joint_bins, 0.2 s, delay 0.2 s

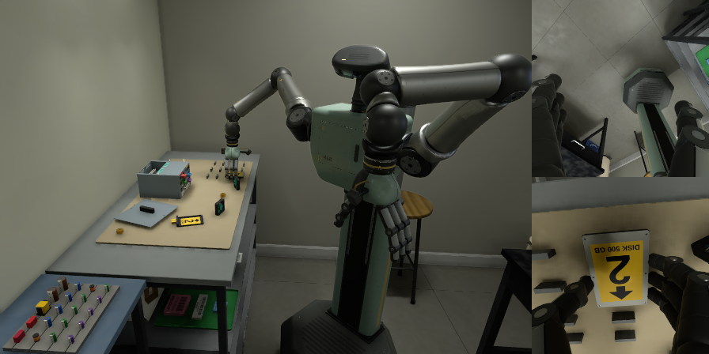R joints 47 130 -93 105 -48 17 25, 82 -692 42, 0 0 -100, 71 71 0, 61, tips 0 -40 145, 23 38 147, 0 39 147, -23 39 147. L joints -24 142 34 100 -79 45 -139, 494 340 331, 0 0 -100, 0 -100 0, 126, tips 0 76 145, 23 -74 147, 0 -74 147, -23 -74 147. Torso joints 692. Base. Camera 1075 659 718, -62 -68 -39, -75 67 2

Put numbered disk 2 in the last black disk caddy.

106 128 160 133 121 137 78 94 128 128 128 128 128 128 128 128 128 128 128 128 128 128 128 128 128 128 128 255 128 128 128 128 128 128 128 128 128 128 128 128 128 128 128 128
